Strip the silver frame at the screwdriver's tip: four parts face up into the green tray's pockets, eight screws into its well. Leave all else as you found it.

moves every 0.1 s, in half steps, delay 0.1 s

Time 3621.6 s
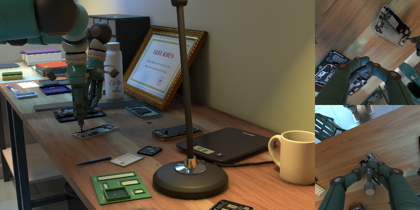C514 R442582547500600500484500599004t500489644i512510646m488511646e447508474 L443584586481595476467471410000t500505645i512497647m488495646e382528618

R502506500500434500500
R502504500500410500500e500502502
R504504499498398500500
R502504500498392500500
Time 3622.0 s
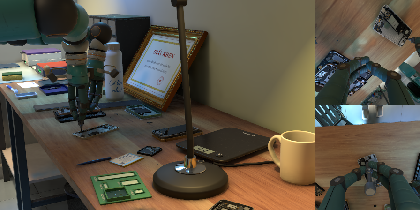C514 R442582547500600500438500579004t500489644i512510646m488511646e447509474 L443584585481595476467471410000t500505645i512497647m488495646e382528618

R502506502500390500500e500504502
R502506502500390500500
R502504502498390500500
R500504502498390500500e500504502
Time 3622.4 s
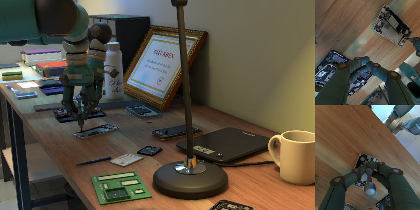C514 R442582547500600500401500511004t500489644i512510646m488511646e447510475 L443584585481595476467471410000t500505645i512497647m488495646e382528618

R500506502498390500500
R500506502500390500500e499500506
R498504502500390500500
R498504502498390500500
